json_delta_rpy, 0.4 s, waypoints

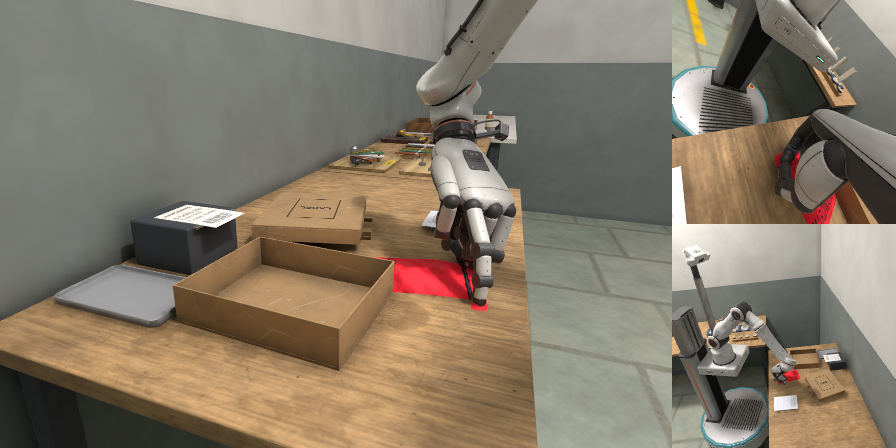R 489 -64 3, 13 8 -99, -77 64 -5, 0, tips 22 58 154, 27 73 156, 9 64 89, -19 170 163, -31 59 72. Base. Camera 303 551 283, 54 -78 -33, -82 -57 1

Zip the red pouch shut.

{"arm": {"position": {"x": 2.8, "y": -2.8, "z": -7.8}, "rotation": {"roll": -3.4, "pitch": -1.8, "yaw": -0.3}, "thumb": {"thumb_x": 6.4, "thumb_y": 22.7, "thumb_z": -13.9}, "index": {"index_x": 5.2, "index_y": -21.3, "index_z": -14.6}, "middle": {"middle_x": 0.0, "middle_y": 0.1, "middle_z": 0.1}, "ring": {"ring_x": -3.3, "ring_y": 15.0, "ring_z": -8.1}, "little": {"little_x": 0.4, "little_y": -0.7, "little_z": 0.2}}, "base": {"forward": 0.2, "left": 0.0, "turn_left": 0.0}}
